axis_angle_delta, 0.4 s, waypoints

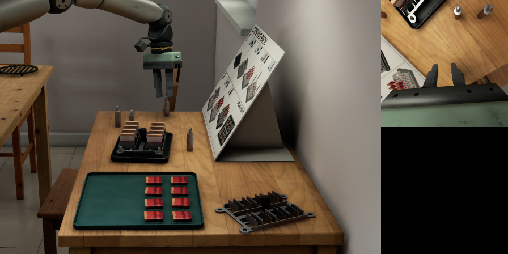R 624 391 95, 7 -16 -98, -78 60 -15, 29. Base. Camera 600 -1338 564, 6 95 -31, 100 -5 2

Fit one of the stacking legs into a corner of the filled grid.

position: 0.6 5.8 -0.6; rotation: 0.70 -0.37 -0.61 17.1
base: 0.0 0.0 0.0
